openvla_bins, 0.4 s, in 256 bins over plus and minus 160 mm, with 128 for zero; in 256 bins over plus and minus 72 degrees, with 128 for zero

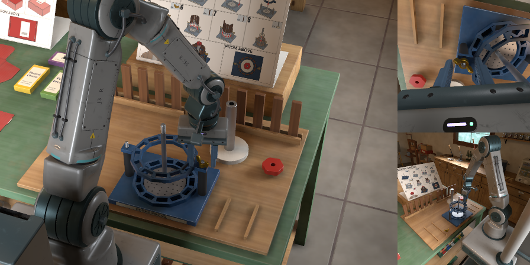R 9 67 1511, -1 75 66, -100 -6 5, 40. Base. Camera 1186, 1 -75 -66

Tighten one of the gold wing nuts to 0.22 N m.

128 129 128 128 128 128 21 128 128 128
